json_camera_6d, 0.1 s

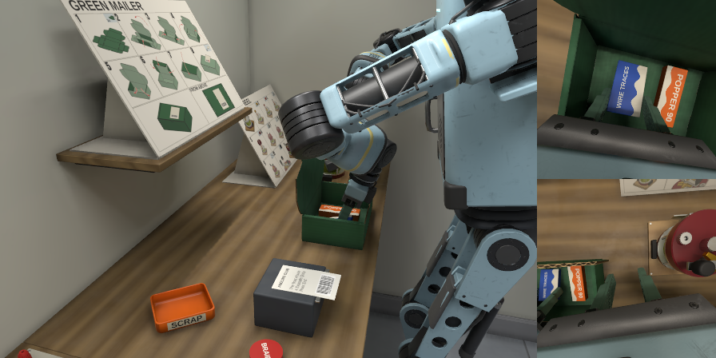R 206 -75 1245, -23 87 44, 15 -42 90, 40. L 189 103 1064, -31 83 46, 32 -37 87, 54. Base. Camera 1286, -2 -93 -38
{"right": {"position": [0.206, -0.075, 1.245], "rotation": [-0.962, -0.272, 0.033, 0.148, -0.415, 0.898], "gripper": 0.040}, "left": {"position": [0.189, 0.103, 1.064], "rotation": [-0.897, -0.416, 0.151, 0.317, -0.366, 0.875], "gripper": 0.054}, "base": [0.000, 0.000, 0.000]}

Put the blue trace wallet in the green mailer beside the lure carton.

{"right": {"position": [0.206, -0.075, 1.245], "rotation": [-0.962, -0.271, 0.034, 0.148, -0.414, 0.898], "gripper": 0.040}, "left": {"position": [0.189, 0.116, 1.069], "rotation": [-0.897, -0.416, 0.151, 0.318, -0.368, 0.874], "gripper": 0.052}, "base": [0.000, 0.000, 0.000]}
